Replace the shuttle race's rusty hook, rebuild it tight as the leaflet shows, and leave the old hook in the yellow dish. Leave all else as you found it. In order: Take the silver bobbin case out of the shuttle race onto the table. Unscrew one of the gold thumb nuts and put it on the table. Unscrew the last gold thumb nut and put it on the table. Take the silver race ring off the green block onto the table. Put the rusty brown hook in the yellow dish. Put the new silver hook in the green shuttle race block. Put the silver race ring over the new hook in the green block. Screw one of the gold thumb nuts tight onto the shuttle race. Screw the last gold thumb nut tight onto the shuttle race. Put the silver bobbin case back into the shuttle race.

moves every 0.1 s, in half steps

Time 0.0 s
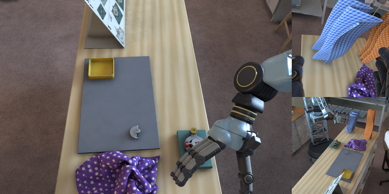C553 R546668312462556426408469524152t500408676i530590678m500590678r470590678e647549326

hold
Ri500503499r500503499
Ri500513494r500513494
Ri500520490r500520490
Ri500528482r500528482
Ri500522485r500522485
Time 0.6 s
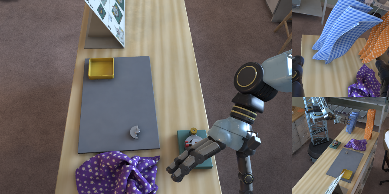C553 R546668312462556426408469524152t500408676i530609669m500590678r470609669e647549326

Ri500515489r500515489
Ri500508494r500508494
hold
hold
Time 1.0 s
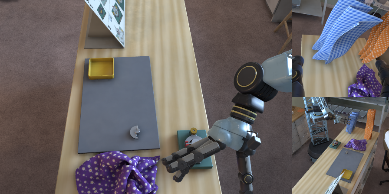C553 R546668312462556426408469524152t500407676i530624658m500590678r470624658e647549326

R501498502502504496500t500504500m500497500
R503496505505508493500t500507500m500493500
R508494509510516485500t500510500m500490500
R510494517514524476500t500511500m500489500
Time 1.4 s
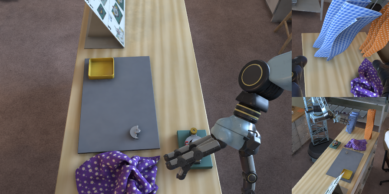C553 R547668314461563433408476531142t500416676i530624658m500581679r470624658e649547322

R513490523518534471500t500510499m500490499
R513492527522540467500t500508499m500490499
R514492529522544467500t500507499m500489499
R512496533524546470500t500506500m500489500
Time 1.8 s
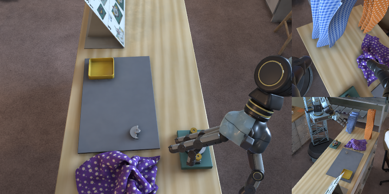C553 R550667320461578452416490553122t500425676i530624658m500570678r470624658e655541307

R510500534524546473500t500507500m500489500
R509502532521546477500t500507500m500489500
R509504532520544479500t500508500m500488500
R508508535519542485500t500509500m500488500
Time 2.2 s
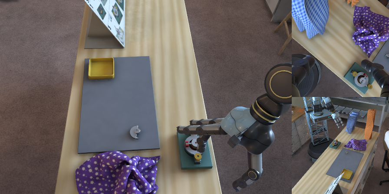C553 R552667329464591481440493580099t500433676i530624658m500555678r470624658e660538296

R505512534518542487500t500509500m500488500
R505514536517542490500t500509500m500488500
R505516536517542493500t500509500m500488500
R506522538514542497500t500509500m500488500
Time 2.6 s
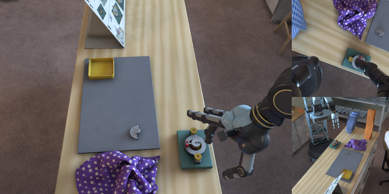C553 R553670336467594500464488593078t500441676i530624658m500543678r470624658e660538293

R504526539513542499500t500509500m500495500
R501530543511542503500t500510500m500495500
R499534547509544508500t500511500m500497500
R501540550507544512500t500512500
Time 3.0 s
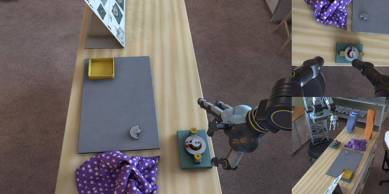C553 R554676346467593517496481598060t500452676i530624658m500535678r470624658e656538294

R500544548503542514500t500512500
R499546551503542517500t500503499i500501499m500494499r500501499
R497552555500542521500t500511497i500498502m500480495r500498502
R493556557499542526500t500502500i500501499m500500501r500501499
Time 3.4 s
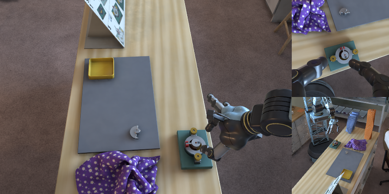C553 R553686357463588529529482594044t500461675i530623659m500528677r470623659e646541296

R494560559493538529500t500503500m500500501
R496558553491534528500t500500501m500511502
R498546545490526524500i500503497m500506501r500503497
R496532525494516517500
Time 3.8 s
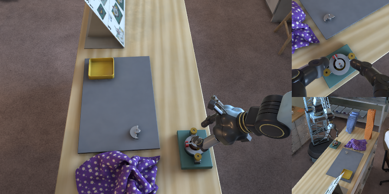C553 R551697368454582533554496584044t500464675i530623659m500532678r470623659e636546304

R500516512496508509500
R500506504
hold
hold
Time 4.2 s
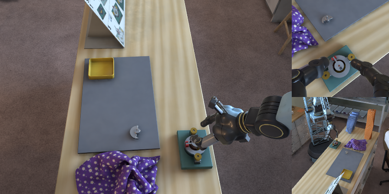C553 R551699370452581534557500582046t500464676i530622659m500533678r470622659e635547308

R500506500496500493500t500501501i500502498m500498500r500502498
R500510500488500484500t500501500m500497499
R497516502482502476500t500506499i500500499m500490498r500500499
R497520502476504470500t500501500i500503497m500499500r500503497
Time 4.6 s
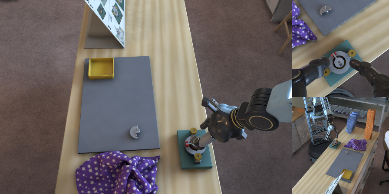C553 R551702370464590526558500581038t500466675i530620661m500528677r470620661e635548311

R494522501474504466500t500501500i500505496r500505496e484524557
R495522503473502465500i500503497r500503497e473532559
R495522503474502466500i500505496m500503500r500505496e463538553
R494522501475502468500i500502498r500502498
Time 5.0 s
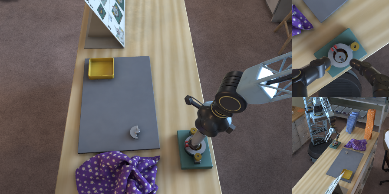C553 R551707370488599508561501580041t500466676i530624658m500531678r470624658e630554323

R497518502481502474500m500501500
R498514501486500480500
hold
R498502501498500497500
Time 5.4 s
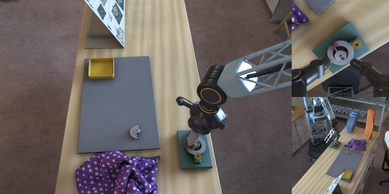C553 R551710370500600500561500579042t500466676i530625657m500532678r470625657e623560328

hold
R500500500
R500502500
R500516500
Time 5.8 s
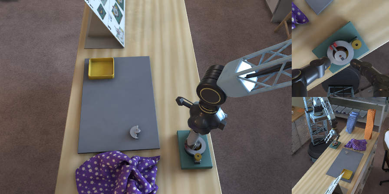C553 R551710370500600500561500579042t500466676i530625657m500532678r470625657e623561328

R501530502
R501536502
R501532502
R500524500
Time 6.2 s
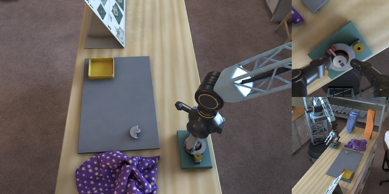C553 R551717371500600500561500579042t500466676i530625657m500532678r470625657e620564331

R500516500
R500510500502502499500
hold
R500506500500500500500
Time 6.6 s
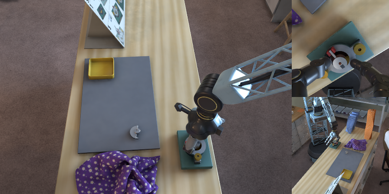C553 R551718371500600501562499579041t500467675i530625657m500532678r470625657e618564331

hold
hold
R500500500t500499501
R500498500m500500501
R502496499
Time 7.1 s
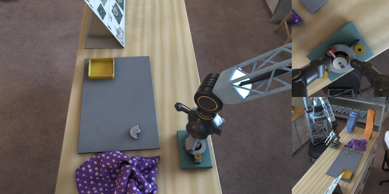C553 R551718371500600500562500579042t500466676i530625657m500532678r470625657e619564331

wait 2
Rt500501500
Rt500503500m500497500
R500500500t500506500m500494500
Rt500506500
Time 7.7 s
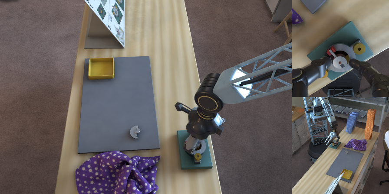C553 R551718370500600500561499579036t500469676i530625657m500528679r470625657e619564331

Rt500506500m500494500
Rt500506500m500494500
Rt500506500m500494500
Rt500503500m500494500
Rt500504499i500499501m500494498r500499501
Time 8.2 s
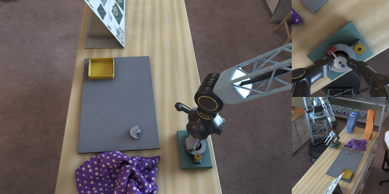C553 R551718370500600500561499579026t500474677i530625657m500523679r470625657e619564330

Rt500507497i500493506m500488495r500493506
Rt500510496m500484493
Rt500510496i500493506r500493506
Rt500511496i500492506m500484494r500492506
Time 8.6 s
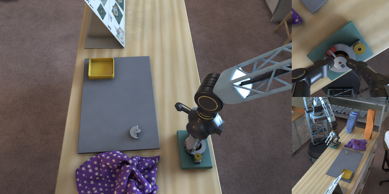C553 R551718370500600500561499579024t500475676i530619662m500522678r470619662e619564331

Ri500492506r500492506
Ri500492506r500492506
R500498500i500492505r500492505
R500486500i500492505r500492505
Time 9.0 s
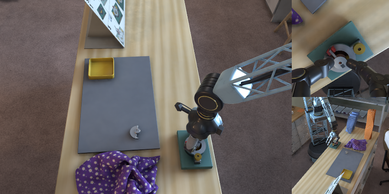C553 R551718370500600500561499579024t500475676i530608670m500522678r470608670e619564331

R500472500
R501460502i500493504r500493504
R498456508500502500500
R491466537500510500500e510500510
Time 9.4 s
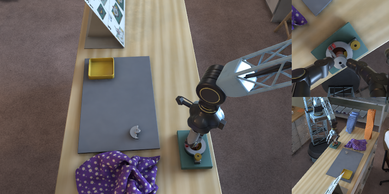C553 R550709372500600501563499578024t500475676i530601674m500522678r470601674e622561328

R481480573500520500500
R476506599499528498500i500498501r500498501
R474526609499530498500
R473538612500532500500
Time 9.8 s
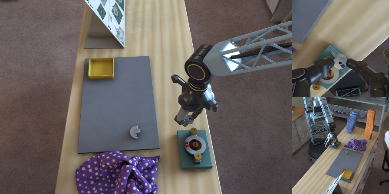C553 R546711394501600500577499563024t500475676i530599675m500522678r470599675e618569337

R473538612501532502500
R474540604501530502500
R477544589501526502500
R485552563503518501500e479556540
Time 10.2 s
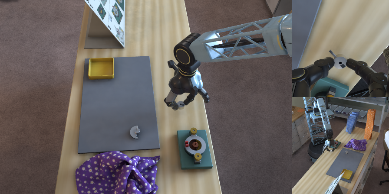C553 R541719413501600499588499547024t500475676i530599675m500522678r470599675e610584349

R491554533503510501500
R497544511
R498530501
R500514500
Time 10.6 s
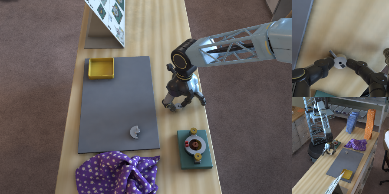C553 R540729417501600500590499543024t500475676i530599675m500522678r470599675e607591353

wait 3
Rt500505499m500492498
Rt500501500m500499500
Rt500499500m500501500
hold
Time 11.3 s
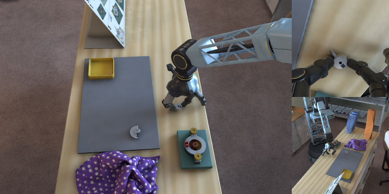C553 R540729417501600500590499543026t500474676i530599675m500524678r470599675e607591353

Rt500499500m500501500
Rt500498500
Rt500494500i500502499m500505500r500502499
Rt500490500i500513492m500509500r500513492
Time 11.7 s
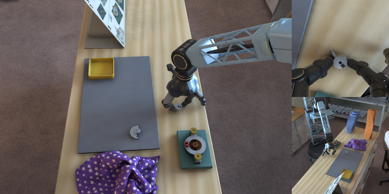C553 R540729417501600500590499543031t500472676i530599675m500526678r470599675e607591353

Rt500490500i500519488m500510500r500519488
Rt500491500i500520486m500509500r500520486
Rt500493500i500514490r500514489
Rt500496500i500509493r500509493
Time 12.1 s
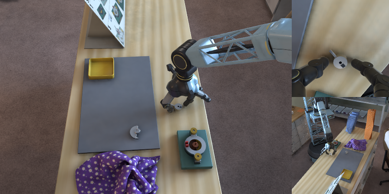C553 R540729417501600500590499543049t500462676i530621660m500534678r470620660e607591353

Rt500499500i500505495m500501500r500506495
Rt500505499i500501499m500493498r500501499
R501488497t500510498i500496503m500487497r500494505
R501466497t500511498i500494505m500484496r500493506
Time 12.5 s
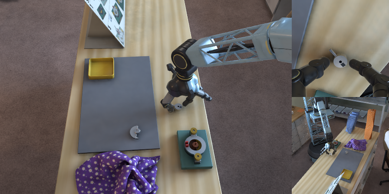C553 R540728417501600500590499543037t500467675i530618663m500527676r470621660e607591353

R506446483501516502500t500509498i500492506r500492506
R515438453500542500500t500498502i500505496m500508503r500505496
R524438424500564500500t500495502i500507494m500511504
R527444409500578500500
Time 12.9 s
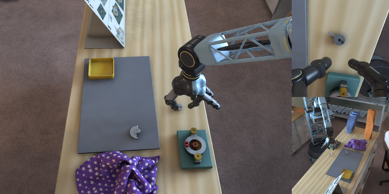C553 R544715405500600501600500509038t500468676i530618663m500529678r470623658e609579342

R531450404499582498500i500506495e513432412
R531456404499582498500t500499500i500506495e514438414
R530468412499578498500m500501500
R520500438499554498500e489480440
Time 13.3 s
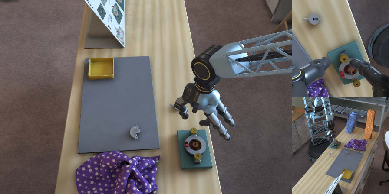C553 R549707388499600501590501456041t500466676i530624658m500531678r470624657e612565323

R511528466498530497500e473506465
R505528488e478512485
R502508496499502498500
hold
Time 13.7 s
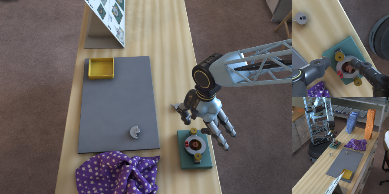C553 R551711383501600500583500444042t500467676i530625657m500531678r470624657e609565318

hold
R498512501t500502500m500497500e486508496
R498524501m500497499e476514490
R497528499t500505499i500498502m500492498r500498502e474516490
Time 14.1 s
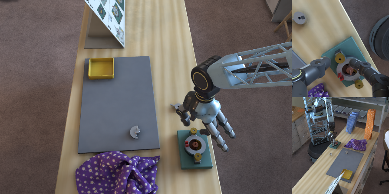C553 R550714383501600500583500445038t500468676i530625657m500529678r470624657e606567317

R499524498t500502500i500500499m500499500r500500499e479514491
R502516499t500503499i500499500m500496499r500499500e484510493
R502512499t500500501i500502498m500502501r500502498e487508493
Ri500505496r500505496e493504495
